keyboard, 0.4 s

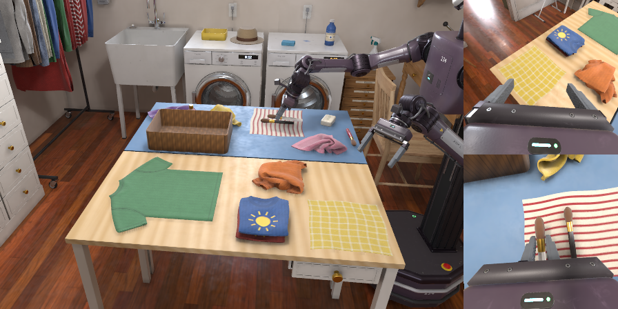R 225 788 1672, -42 90 7, 16 0 99, 19. L 482 661 1098, -58 71 -41, -58 0 81, 110. Base. Camera 870, 0 51 86, 100 0 0

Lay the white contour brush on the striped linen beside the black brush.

R> a15 f14 w42 q4 x4
